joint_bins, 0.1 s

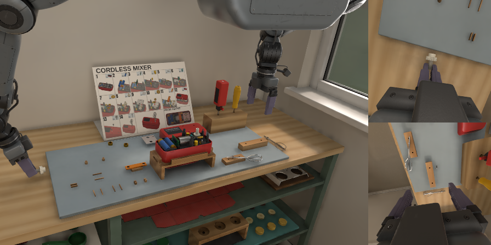R joints 64 59 -110 126 -61 -35 57, 254 -257 201, 0 0 -100, 100 5 0, 94. L joints 45 59 -114 51 -20 33 16, 320 552 39, 4 -33 -94, -99 -13 0, 9. Torso joints 778. Base. Camera -599 491 642, 80 -41 -44, -42 -91 7

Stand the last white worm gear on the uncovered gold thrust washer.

128 128 128 128 128 128 128 255 132 138 133 155 120 95 150 0 128 128 128 128
